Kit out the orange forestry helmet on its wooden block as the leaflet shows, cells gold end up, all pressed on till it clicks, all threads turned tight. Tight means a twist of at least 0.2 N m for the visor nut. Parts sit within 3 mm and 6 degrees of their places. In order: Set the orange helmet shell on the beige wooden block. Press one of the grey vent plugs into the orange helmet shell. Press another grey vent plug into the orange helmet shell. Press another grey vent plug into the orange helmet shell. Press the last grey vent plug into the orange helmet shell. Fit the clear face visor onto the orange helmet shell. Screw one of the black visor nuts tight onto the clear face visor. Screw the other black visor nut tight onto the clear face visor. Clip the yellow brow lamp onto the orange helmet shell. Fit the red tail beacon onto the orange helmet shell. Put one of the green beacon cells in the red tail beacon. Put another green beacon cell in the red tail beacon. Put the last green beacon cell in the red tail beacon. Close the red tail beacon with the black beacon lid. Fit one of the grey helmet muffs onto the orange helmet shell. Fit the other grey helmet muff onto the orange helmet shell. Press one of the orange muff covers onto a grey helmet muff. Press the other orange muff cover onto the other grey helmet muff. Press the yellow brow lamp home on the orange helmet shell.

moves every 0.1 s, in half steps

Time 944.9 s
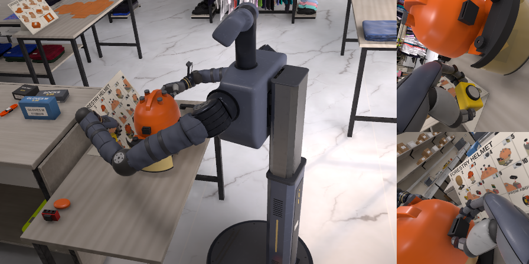C536 R439738654474517405404499527029t515523624i524567625m505568625r490543556l478542551e551721672 L382741588477594527424500435048t515484624i524421625m507421625r490457556l478458551e419708500

L556420478498570499500
L563424481500568497500
L575432483500568497500
L588442486500568500500e488466511
L607464491500566500500e488460498
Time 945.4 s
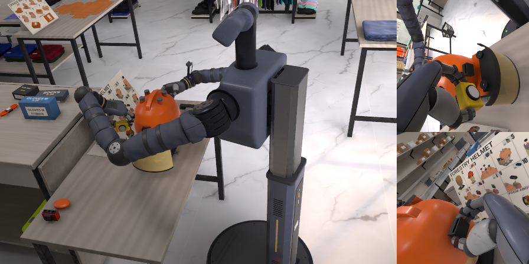C536 R439738654474517405404499527029t515523624i524567625m505568625r490543556l478542551e551720672 L402722583497594535400499493048t515484624i524422625m507421625r490457556l478458551e415699504

L613490496498558499500e494480501
L584522498500540497500e501506506
L543542501500524497500e505518504
Rt504544480m500478489 L514534501
hold
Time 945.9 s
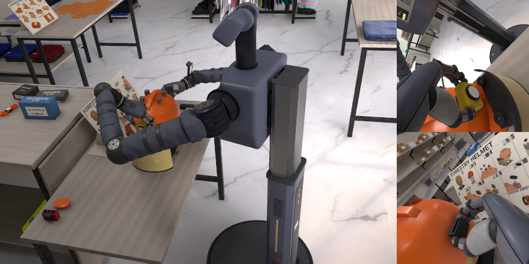C536 R439738654474517405404499527029t515523624i524567625m506568625r490543556l478542551e551721672 L420727582509594534403500525048t515484624i524422625m507421625r490457556l478458551e415699504

hold
Rm498479490
hold
L500502500
L500506503500502500500
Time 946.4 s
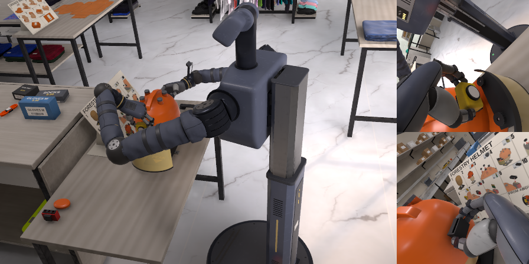C536 R439738654474517405404499527029t515523624i524567625m507567625r490543556l478542551e551720672 L420727582509594534403500525048t515484624i524422625m507421625r490457556l478458551e415699504

L500510503498504499500
L500516503
L502518501
hold
hold
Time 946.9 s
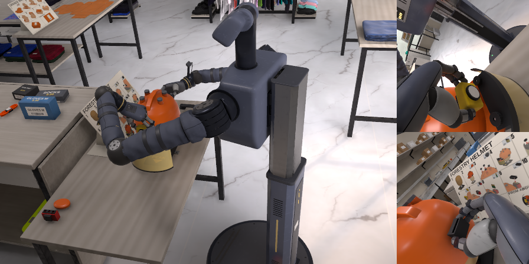C536 R439738654474517405404500527029t515523624i524567625m507567625r490543556l478542551e551720672 L420731582510594533404501527048t515484624i524422625m507421625r490457556l478458551e416701505

L500500500t506454483
hold
hold
R500500500 L500512500
R500502500e498510493 L500526500
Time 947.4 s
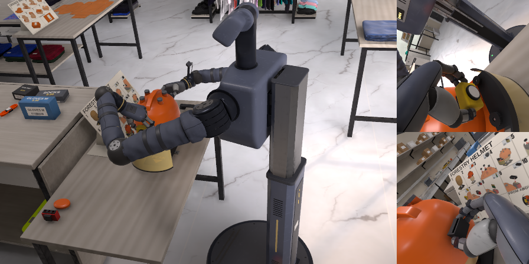C536 R439738654474517405404499527029t515523624i524567625m507567625r490543556l478542551e551720672 L420732582510594533404501527048t516484624i524422625m507422625r490457556l478458551e416701505

R500508500e496516489 L502532501
R500514500e496516489 L500530500
R500524500e495514491 L500538500
R498530499 L500544503
R498530499t504544479i496476491 L499544502
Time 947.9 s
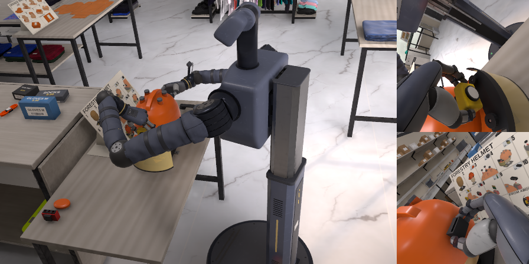C536 R439738654473516405404498527029t517523624i525568625m507567625r490543556l478542551e550723670 L420735582509593535404500527047t514485624i523423625m506423624r490457556l478458551e417703504

R498528499 L498540503
R497520500 L498526503
R497512500 L498510503t506452483i498522495m500521494
R497506500 L498496503
R497500500 L499484502
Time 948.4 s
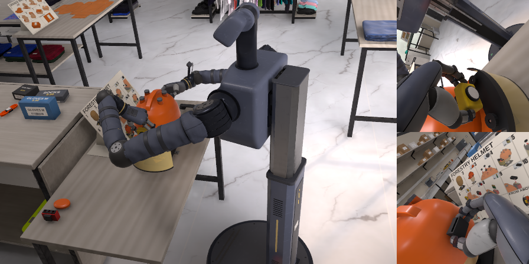C536 R440738654474517405404498527029t517524624i525568625m507568625r490543556l478542551e551723671 L420734582510594533404501527048t514485624i523423625m506423625r490457556l478458551e416703505

L499486502
hold
hold
hold
hold
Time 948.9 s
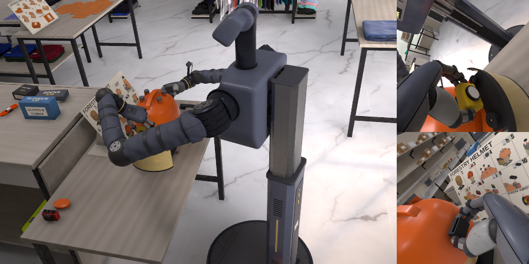C536 R439738654474517405404499527029t516524624i524568625m507568625r490543556l478542551e551723671 L420733582510594533404501527048t515485624i523422625m506422625r490457556l478458551e416702505

L500496500
hold
L501500498
L501506498
R501498498 L501508498t502475495i500512498m500512497
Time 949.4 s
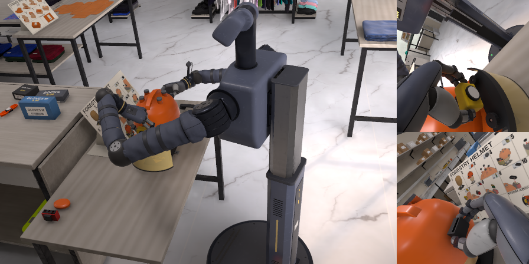C536 R439738654474517405404499527029t516524624i524568625m507568625r490543556l478542551e551723671 L420734583510594533404501527048t515485624i523422625m506422625r490457556l478458551e416702505

R501498498t506544480m498478490 Lt500501500i500501500m500501500
Lt500501500i500498500m500499500
Lt500502500i499497500m500497500
Lt500502500i499496500m500496500
Lt500508499i500493500m500492500r500501502l500501501
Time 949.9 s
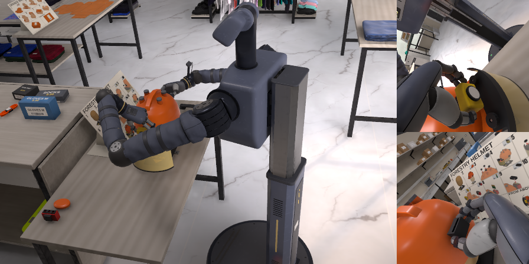C536 R439738654474517405404499527029t516524624i524568626m505568625r490543556l478542551e551723671 L420734582510594533404501527055t515489624i523419625m506419625r490457556l478458551e416702505

Lt500507500i501493500r500503503l500501504
Lt500504500i501497500m500497500r500501505l500501503
Lt500499500r500501503l501501505
Lr500500502
L500492500r500500502l500500503
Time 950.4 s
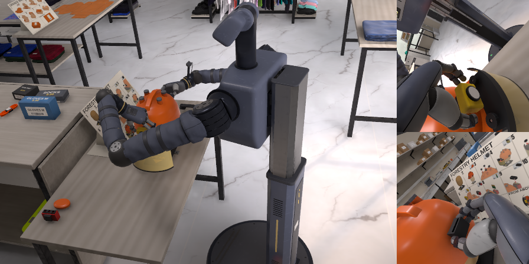C536 R439738654474517405404499527029t516524624i524568625m505568625r490543556l478542551e551723671 L420734582510594533404501527065t515494624i524414625m506414625r490459561l478460556e416702505

L500478500r500500502l500500502
L500466500r500500502e493476499
L500462500r500500502e490466497
L500470500r500500502l501500501e491468495
Lr500500502
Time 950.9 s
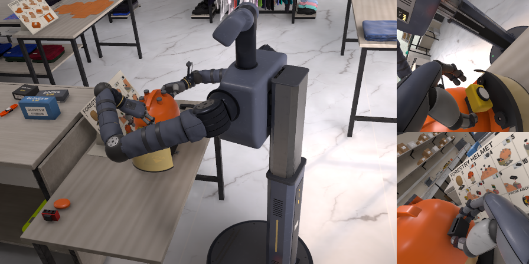C536 R439738654474517405404499527029t516524624i524568625m505568625r490543556l478542551e551723671 L420727582510594533404501527064t515493624i524414625m506414625r490459564l478460559e414696505

hold
Lr500501501
Ll500501500
Rt503524493i498487497m500488496 L500496487
Rt501500500i500499500m500499500 L502488466499500502500
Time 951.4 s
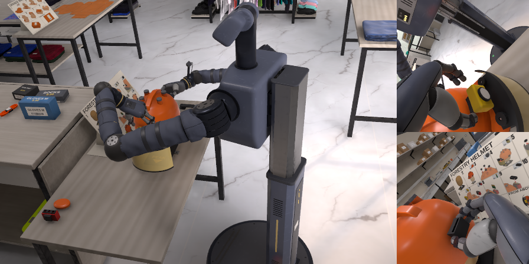C536 R439738654474517405404499527029t516524624i524568626m505568625r490543556l478542551e551723671 L420726582510594533404501527064t515493624i524414625m506414625r490460566l479461559e414696504

Rt500499500i500502500m500501500 L503498438498500506500
Rt500498500i500503500m500503500 L507524414497500510500
Rt500498500i500504500m500504500 L505554407
Rt500493500i500507500m500508500r500499502l500499501 L502576414501500496500
Rt499491500i500509500m500510500r500500504l501497503 L497580433503500490500e527518434
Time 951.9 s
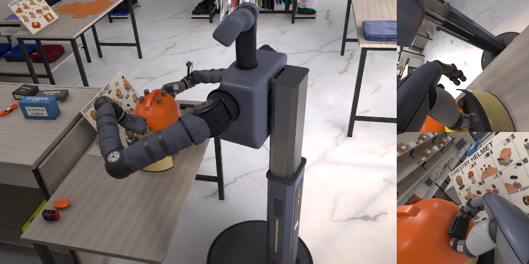C536 R439738654474517405404499527040t516518625i524573626m505573626r490543557l478542551e551723671 L421735561506594532404497527064t515493624i524414625m506414625r490460566l479461559e419699483

Rt499495500i500506500m501506500r500499504l500499504 L495564452502500491500
R504498514l500499503 L497538472
R511494534r501497504l501499506 L502516488
R511476547510498497500t500501500r500498504 L501502498500500500500
R504450547524492496500r500499505
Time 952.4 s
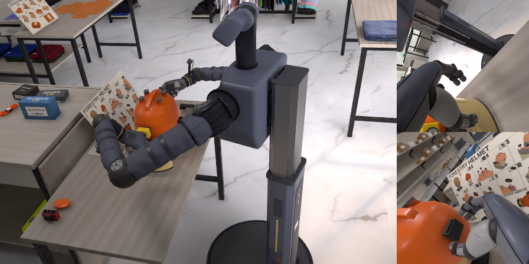C536 R441736660474520405403499526051t515513625i524579626m506579626r490540563l479539558e551720673 L420745554510594533404501527064t515493624i524414625m506414625r490460566l479461559e422700476

R496432537538488494500r500500502 L500500500
R492430527552486493500r500500502
R489432520558486495500
R491434518560486499500
R493440518553486501500e481436521
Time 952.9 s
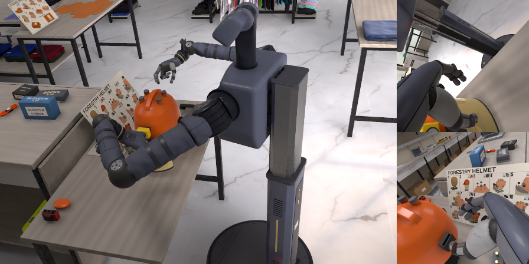C536 R439720668487562422401495512050t515514625i524579626m506579626r490540566l479539559e545703681 L420745554510594533404501527064t515493624i524414625m506414625r490460566l479461559e422700476

R496448517540490501500e486450514
R497462513526494503500
R499482504
hold
R500500500500500500500
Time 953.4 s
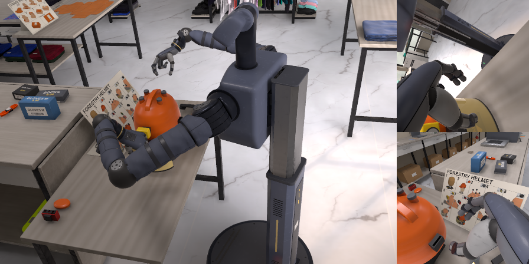C536 R439712672490576436401492506050t515514625i524579626m506579626r490540566l479539559e543696683 L420745554510594533404501527064t515493624i524414625m506414625r490460566l479461559e422700476

R500500500
B500500505
B500500519
L500500497 B500500538
R497500495 B500500552
